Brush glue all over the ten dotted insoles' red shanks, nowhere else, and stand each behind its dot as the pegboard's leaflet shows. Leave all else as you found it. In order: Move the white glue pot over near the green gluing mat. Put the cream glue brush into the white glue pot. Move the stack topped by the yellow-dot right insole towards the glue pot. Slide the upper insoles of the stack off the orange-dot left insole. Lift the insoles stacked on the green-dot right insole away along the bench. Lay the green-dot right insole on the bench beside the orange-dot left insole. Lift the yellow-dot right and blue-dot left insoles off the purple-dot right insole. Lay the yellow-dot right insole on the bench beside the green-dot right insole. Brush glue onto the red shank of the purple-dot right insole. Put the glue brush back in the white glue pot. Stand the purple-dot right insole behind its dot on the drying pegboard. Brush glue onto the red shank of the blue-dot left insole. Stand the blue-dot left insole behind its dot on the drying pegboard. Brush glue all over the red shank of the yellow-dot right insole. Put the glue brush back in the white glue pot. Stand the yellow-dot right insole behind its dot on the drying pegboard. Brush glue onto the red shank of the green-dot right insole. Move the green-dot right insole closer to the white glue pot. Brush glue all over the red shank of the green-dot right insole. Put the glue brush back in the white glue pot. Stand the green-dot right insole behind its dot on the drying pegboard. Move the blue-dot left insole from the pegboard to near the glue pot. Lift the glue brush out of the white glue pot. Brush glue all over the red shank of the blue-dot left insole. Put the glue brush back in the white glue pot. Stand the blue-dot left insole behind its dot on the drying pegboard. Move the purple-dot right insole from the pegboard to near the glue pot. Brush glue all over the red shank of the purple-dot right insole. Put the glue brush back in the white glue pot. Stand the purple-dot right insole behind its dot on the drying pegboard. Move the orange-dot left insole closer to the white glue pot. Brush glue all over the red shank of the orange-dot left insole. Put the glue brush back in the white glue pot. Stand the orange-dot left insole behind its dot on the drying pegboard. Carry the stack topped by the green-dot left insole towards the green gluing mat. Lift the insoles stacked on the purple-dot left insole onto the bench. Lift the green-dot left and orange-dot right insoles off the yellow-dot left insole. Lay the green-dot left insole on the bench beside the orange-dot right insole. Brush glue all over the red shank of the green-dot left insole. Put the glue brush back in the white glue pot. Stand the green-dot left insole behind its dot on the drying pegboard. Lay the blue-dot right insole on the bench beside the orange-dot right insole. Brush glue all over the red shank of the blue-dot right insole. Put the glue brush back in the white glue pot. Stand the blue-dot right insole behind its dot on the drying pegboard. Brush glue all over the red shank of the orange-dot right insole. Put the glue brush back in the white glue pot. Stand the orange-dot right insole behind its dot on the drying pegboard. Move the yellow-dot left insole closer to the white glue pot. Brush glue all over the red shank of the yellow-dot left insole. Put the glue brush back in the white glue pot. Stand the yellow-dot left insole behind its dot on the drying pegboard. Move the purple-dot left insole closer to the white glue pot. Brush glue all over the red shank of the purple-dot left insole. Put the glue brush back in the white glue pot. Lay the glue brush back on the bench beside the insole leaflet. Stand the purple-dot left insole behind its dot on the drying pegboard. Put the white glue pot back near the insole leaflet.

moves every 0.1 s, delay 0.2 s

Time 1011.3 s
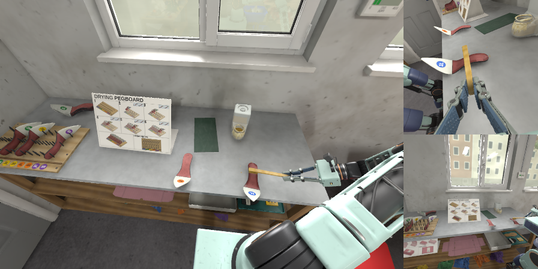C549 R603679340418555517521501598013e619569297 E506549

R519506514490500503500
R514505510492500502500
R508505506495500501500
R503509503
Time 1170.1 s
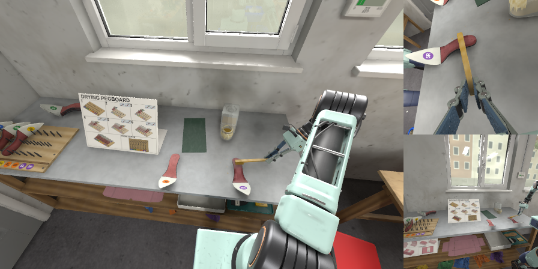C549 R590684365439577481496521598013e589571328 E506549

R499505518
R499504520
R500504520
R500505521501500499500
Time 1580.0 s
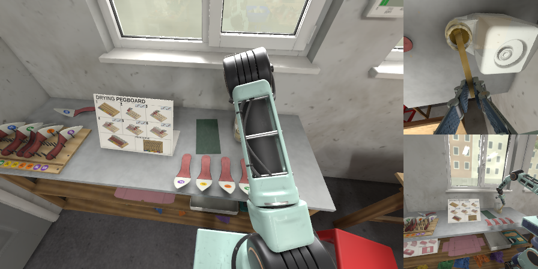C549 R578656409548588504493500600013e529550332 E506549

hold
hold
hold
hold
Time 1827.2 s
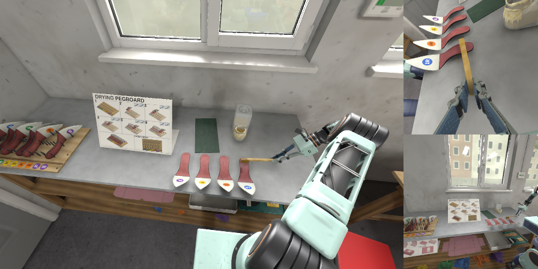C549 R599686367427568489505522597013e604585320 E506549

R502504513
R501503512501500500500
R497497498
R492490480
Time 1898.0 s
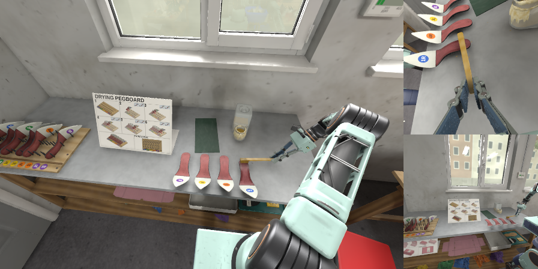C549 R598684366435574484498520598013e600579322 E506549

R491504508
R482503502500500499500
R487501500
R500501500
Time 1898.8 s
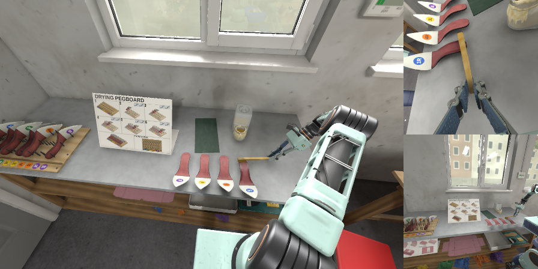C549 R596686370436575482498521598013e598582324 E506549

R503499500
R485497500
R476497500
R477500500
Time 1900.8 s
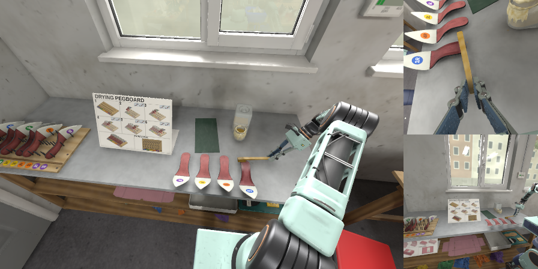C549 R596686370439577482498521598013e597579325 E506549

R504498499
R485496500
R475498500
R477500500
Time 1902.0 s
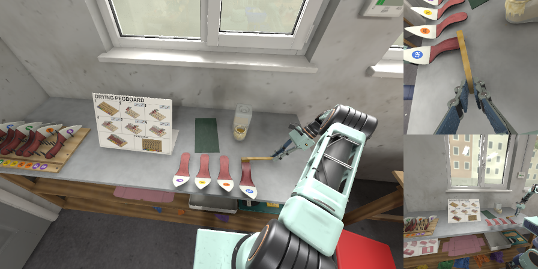C549 R601686370440578482498521598013e598581324 E506549

R476497500500500499500
R477500500
R487502500
R499502500
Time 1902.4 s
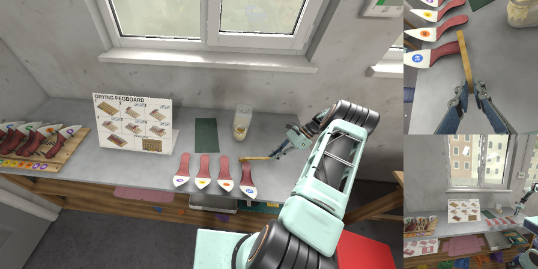C549 R595685370441579482498521598013e597578325 E506549

R511501500500500499500
R519500500
R521500500
R519500500
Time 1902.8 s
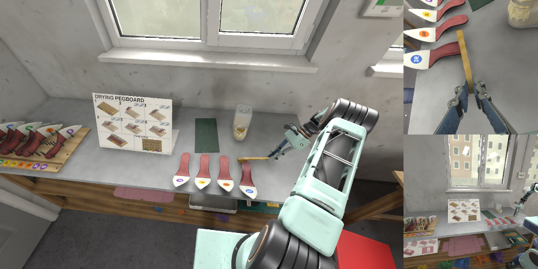C549 R596686370442579482498521598013e596577325 E506549

R511500500
hold
hold
R500500500
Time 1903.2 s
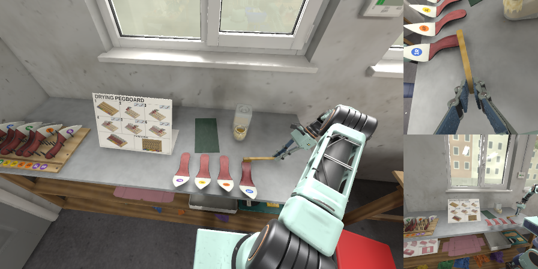C549 R603686370442579482498521598013e598582324 E506549

hold
hold
R499499490500505500500
R496497482500510500500
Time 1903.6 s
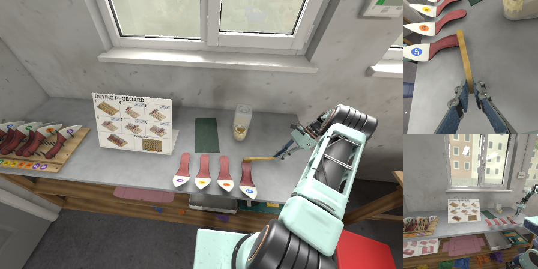C549 R603686370442579482498521598013e598582324 E506549

R488497487500508500500e503472489
R481500497
R487502501
R499502501500500499500
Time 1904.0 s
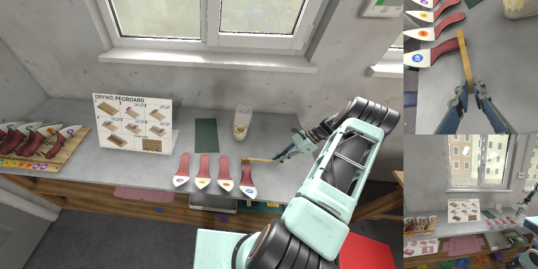C549 R599685365440579488508521597013e600573321 E506549

R512501499500500499500
R519501498
R522500498
R519500498500500499500
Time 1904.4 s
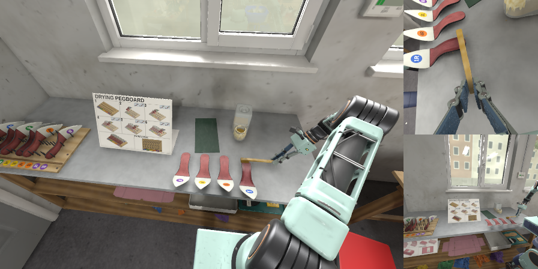C549 R600686365441580487508522597013e599572321 E506549

R503498499
R486497501
R477498503
R476500503
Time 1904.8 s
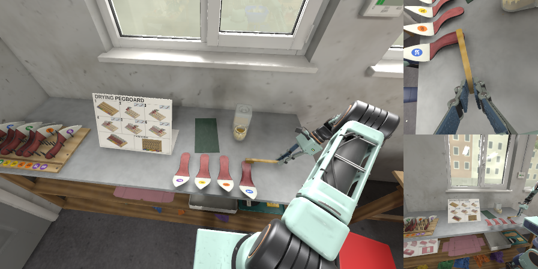C549 R604686364442580487508521597013e601575320 E506549

R487502501
R499502500
R511501499500500500500
R519500498
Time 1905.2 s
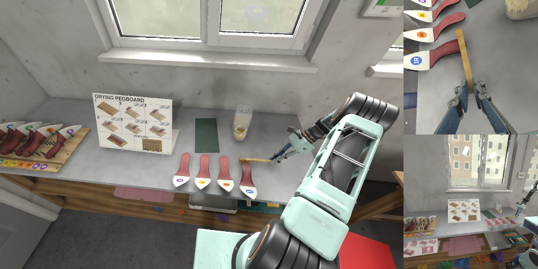C549 R597686365442581487508522597013e598570322 E506549

R522500497500500499500
R520500498
R503499500
R485497502
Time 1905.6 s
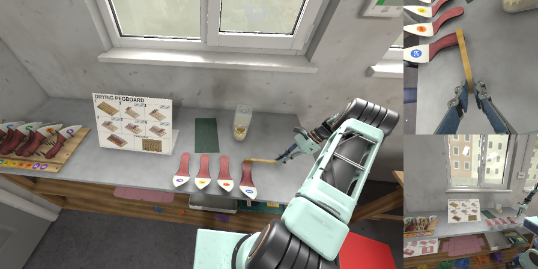C549 R605686364443581487508522597013e600574321 E506549

R476497503
R477500502
R488502501
R499502500500499500500
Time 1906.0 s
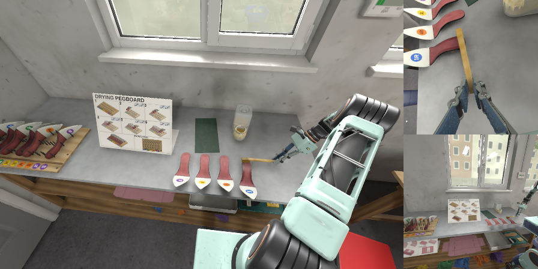C549 R599685365443581487509521597013e599571321 E506549

R510502499500499499500
R518501498
R523500497
R521500498
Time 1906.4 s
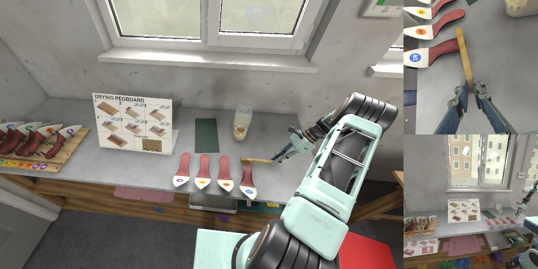C549 R600686365444582486508521597013e598570322 E506549

R503498500
R485497502500500499500
R476497503
R477500503
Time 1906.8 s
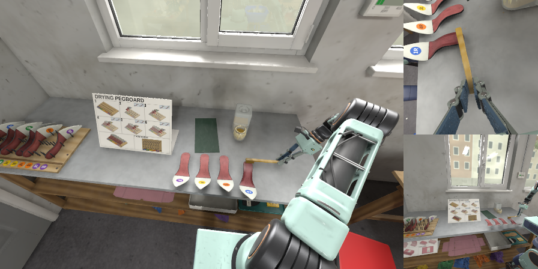C549 R605686364444581487508521597013e600574321 E506549

R487502501
R499502500500500500500
R511501499
R519501498
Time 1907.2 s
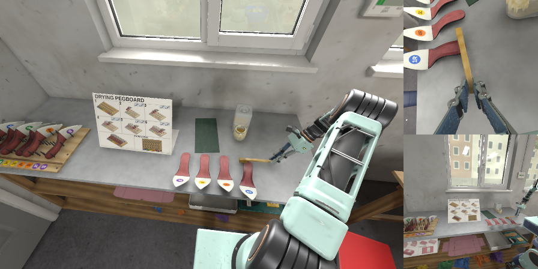C549 R597686365445582486508521597013e597568322 E506549

R522501499500500499500
R519500498
R506493486505500499500
R490486469509500499500
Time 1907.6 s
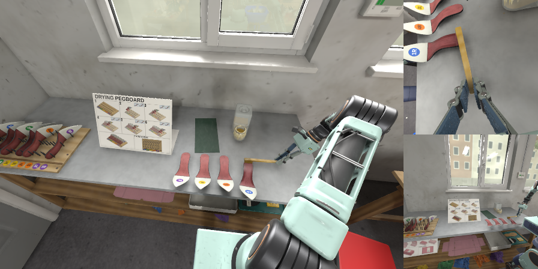C549 R605686365445583486508521597013e599572321 E506549

R483486460516500498500
R484496459524500498500
R486503461528499498500
R491502473520499499500
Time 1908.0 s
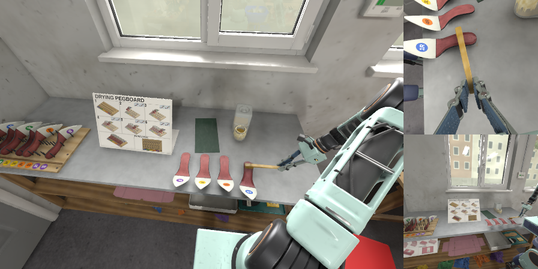C549 R601682351448585503509502600013e601555311 E506549

R496500489508500500500
hold
hold
R495506474500505500500e507496481
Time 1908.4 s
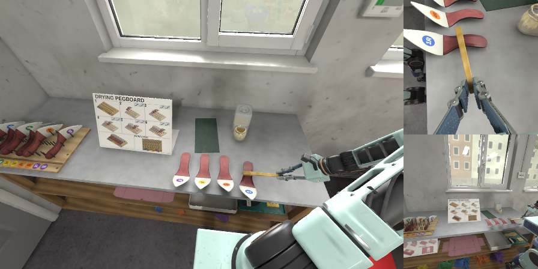C549 R598682342449583523508478597013e610546292 E506549

R488511452500509499500e512492464
R482507464501507499500
R480503491
R488503502
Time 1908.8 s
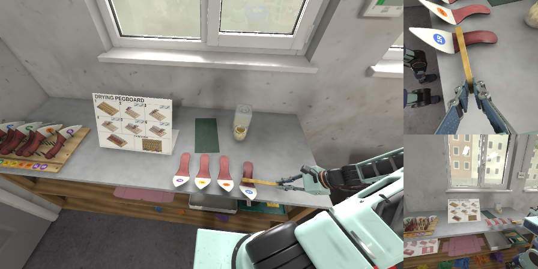C549 R595685330452583528516478596013e612545285 E506549

R499502501499500500500
R511501498
R517500497500500499500
R521500496
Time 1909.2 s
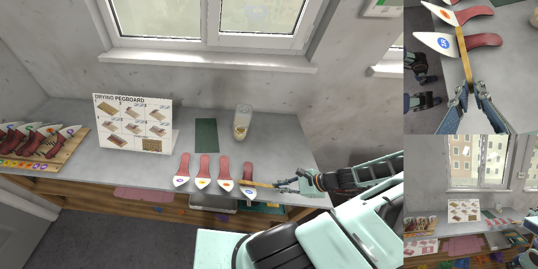C549 R592686329452584527517478596013e613545283 E506549

R519500496499500499500
R503498499
R486497503
R477498505
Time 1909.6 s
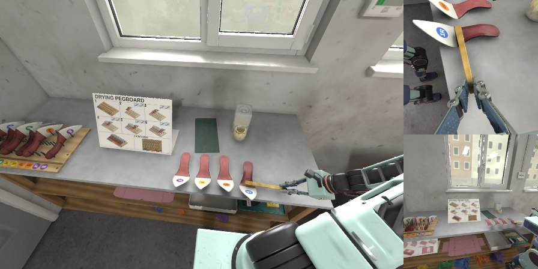C549 R599686328453584527517479596013e613545283 E506549

R478500505
R488502502
R499502500
R510501498
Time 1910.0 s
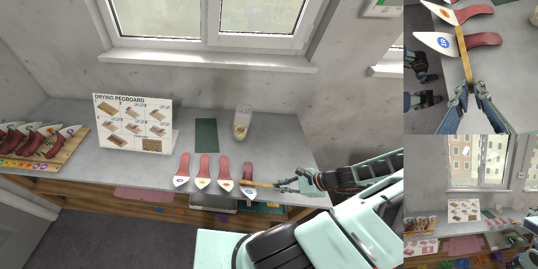C549 R591686329454585526516479596013e612543284 E506549

R518500497500500499500
R521500496
R519500496
R504499499
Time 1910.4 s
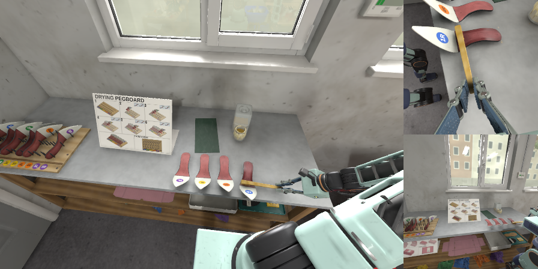C549 R596686328454585527516479596013e612544283 E506549

R486497502
R477498504
R478500505
R488502503500500500500
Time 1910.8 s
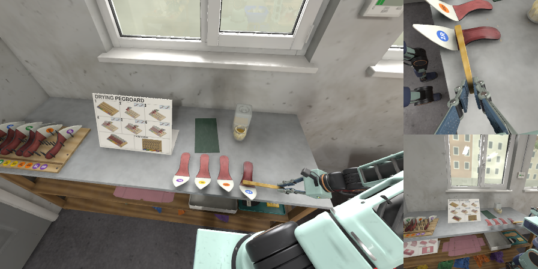C549 R595685328454585526516479596013e612544283 E506549

R499502501
R510501498500500500500
R518500496500500499500
R521500495
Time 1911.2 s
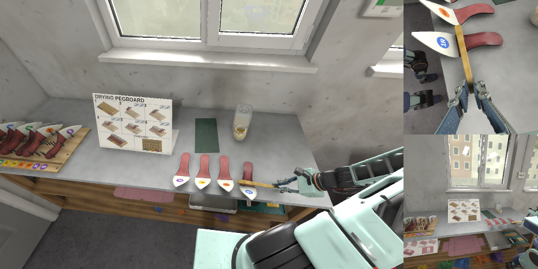C549 R591686329454585526516479596013e612543284 E506549

R520500496500501499500
R504498499
R486497503500500499500
R477498505
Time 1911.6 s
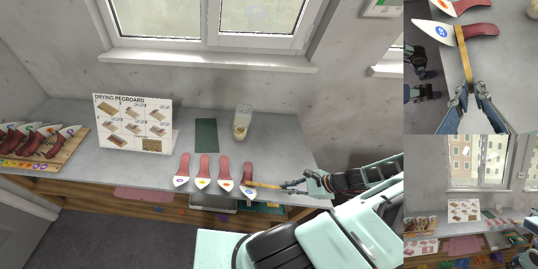C549 R599686328455585527517479596013e612544283 E506549

R477500505
R487502502
R499503500500500500500
R510502498
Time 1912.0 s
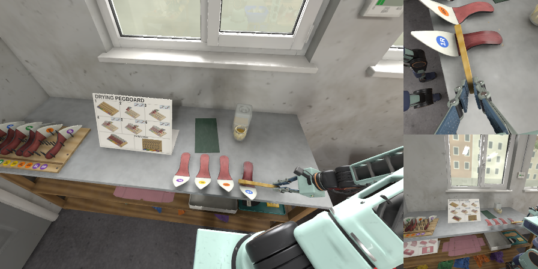C549 R591685329457586527516478596013e611542284 E506549

R518500496
R521499496500500499500
R520500496
R503498499
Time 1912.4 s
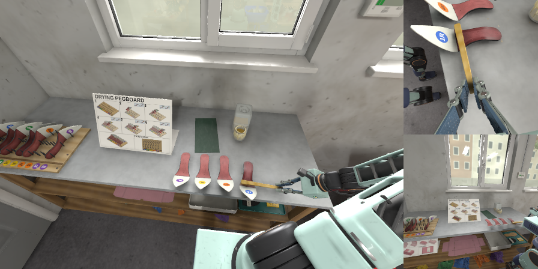C549 R594686328456586527516478596013e611543283 E506549

R486497503
R477498505
R478501504
R488502502
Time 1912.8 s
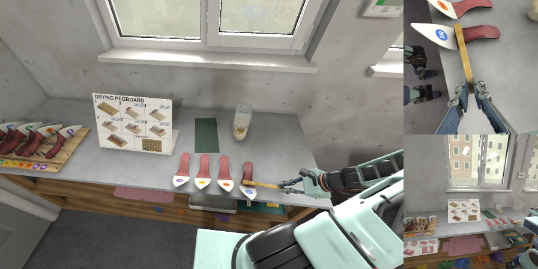C549 R596685328457586527516478596013e611542283 E506549

R499502501500500500500
R510501498
R517500496
R520501494500501499500
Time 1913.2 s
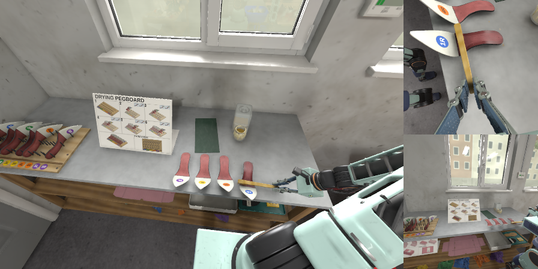C549 R591686329458587527516478596013e610542284 E506549

R520500496
R513492514500500499500
R506484534498500500500e487494519
R504487544488500502500e479501542
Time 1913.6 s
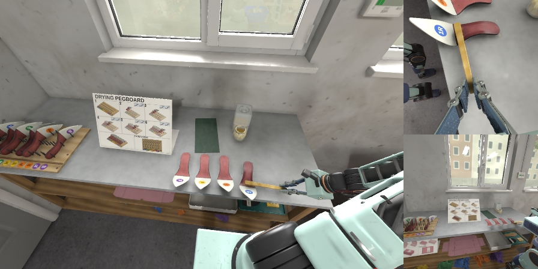C549 R600686328458587527517478596013e611542283 E506549

R506493544477500504500e476517561
R505497534477500504500
R502499515488500501500
R501500502
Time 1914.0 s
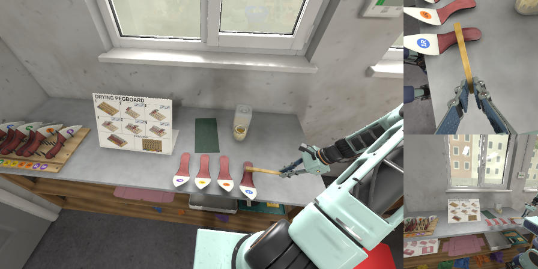C549 R602681346455589507517501599013e603544299 E506549

hold
hold
R505506520494500502500
R511512539487500504500
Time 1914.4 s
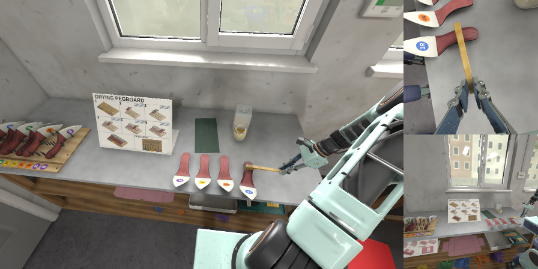C549 R602681348455589502517507598013e600548306 E506549

R506513537487500503500
R493507518
R489502504
R495502501501500499500
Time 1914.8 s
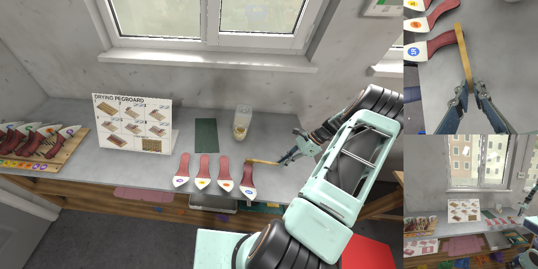C549 R604685360451586488516522596013e598563317 E506549

R504502500
R511501498
R515500497
R516500496500500499500
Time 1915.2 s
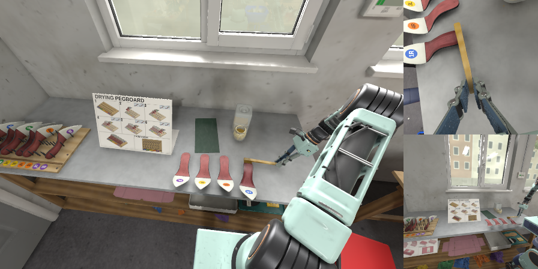C549 R603686361452587489516521596013e597563319 E506549

R508499498
R495497501
R486497503
R483499504
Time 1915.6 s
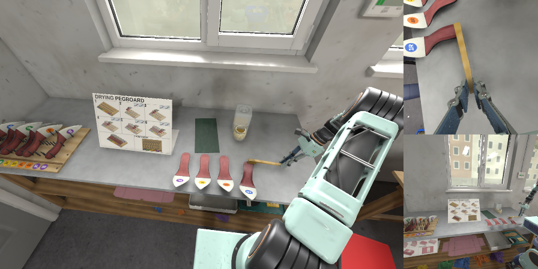C549 R608685360453587489517521596013e599565318 E506549

R487502503
R496503501499500500500
R504502499
R510501498500500499500
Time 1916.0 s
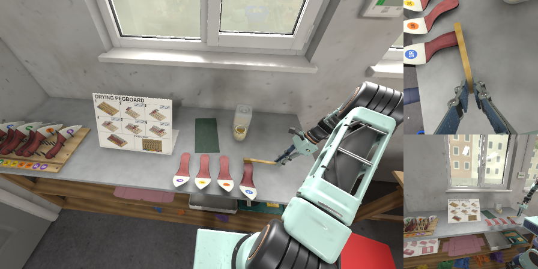C549 R602685361453588489517521596013e597562319 E506549

R514500497
R516500497
R509499498
R496497501
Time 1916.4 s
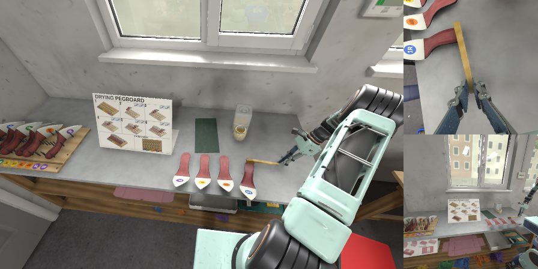C549 R607686360454588488517522596013e598563319 E506549

R485497503500499499500
R482499504
R487501502
R496502501
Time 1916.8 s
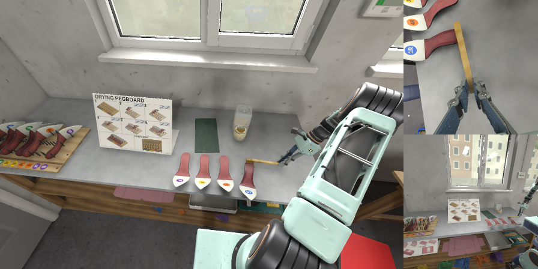C549 R604685361455588488516521596013e597562319 E506549

R504502499
R511501498
R514500497500500499500
R515500497
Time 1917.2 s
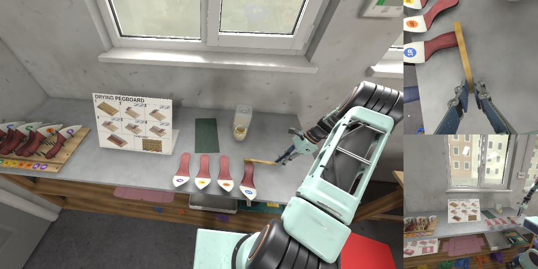C549 R603685361454588488516522596013e596562320 E506549

R508499498500500499500
R496497501
R487497503
R483500503
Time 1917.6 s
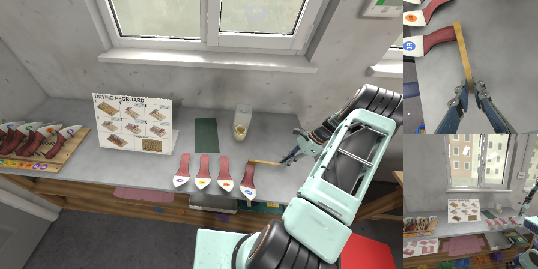C549 R608685360455589488516521596013e597563319 E506549

R487501503
R495502501
R504502499500500500500
R511501498
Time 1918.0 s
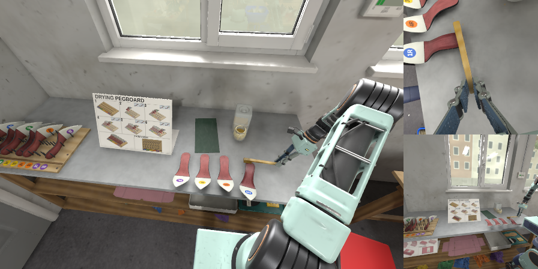C549 R602685361456589488516521596013e595560320 E506549

R515500498500500499500
R515501499
R508497491500500499500
R494488476502500499500
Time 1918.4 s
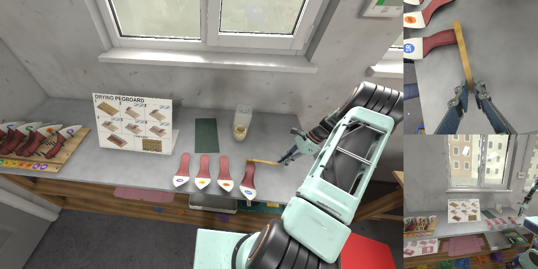C549 R607685361456589488517521596013e596562320 E506549

R484485466510500498500
R483491463520500496500e510450451
R486498466525499496500e519461441
R491499477518499498500e515479458
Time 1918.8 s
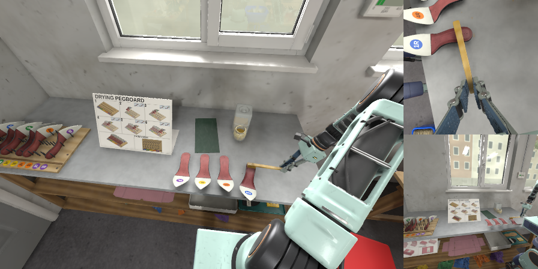C549 R604681350459591498517510598013e597551313 E506549

R496499490
R499500499500500500500
hold
hold
